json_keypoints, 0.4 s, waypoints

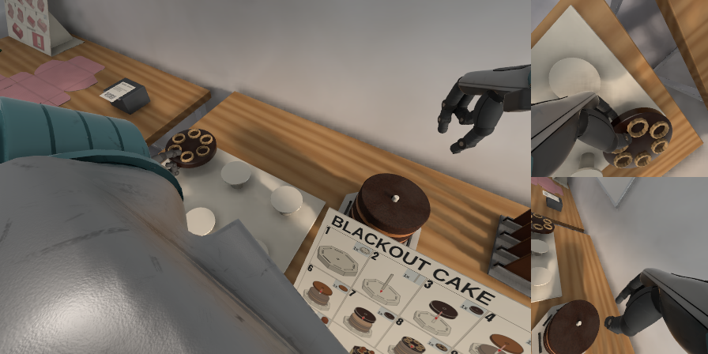R 501 119 1197, 0 0 -100, 58 82 0, 16, tips 15 25 125, 15 69 125, 7 43 75. L 193 613 927, 93 33 -18, 17 6 98, 7, tips 16 -35 125, 15 -70 125, 6 -43 75. Base. Head 52 52. Camera 78 59 1484, 38 48 -79, 79 -62 0
{"right": {"points": [500.3, 118.7, 1317.0, 490.0, 104.0, 1197.0, 511.1, 133.8, 1197.1], "thumb": [15.1, 24.6, 124.5], "index": [15.0, 68.9, 125.4], "middle": [6.6, 43.3, 74.7]}, "left": {"points": [82.3, 573.5, 948.0, 195.7, 614.1, 939.8, 191.2, 612.6, 913.6], "thumb": [15.6, -34.9, 124.6], "index": [15.0, -69.7, 125.4], "middle": [6.2, -43.4, 74.6]}, "base": [0.0, 0.0, 0.000], "head": [0.905, 0.909]}

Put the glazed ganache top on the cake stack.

{"right": {"points": [500.4, 118.5, 1316.8, 489.7, 103.8, 1196.7, 511.1, 133.9, 1196.8], "thumb": [15.3, 25.2, 124.5], "index": [15.0, 69.4, 125.8], "middle": [6.6, 43.3, 74.8]}, "left": {"points": [83.2, 573.6, 949.8, 195.9, 614.0, 936.4, 192.2, 612.7, 916.8], "thumb": [14.6, -40.0, 124.6], "index": [15.0, -69.4, 125.3]}, "base": [0.0, -0.3, 0.000], "head": [0.895, 0.909]}
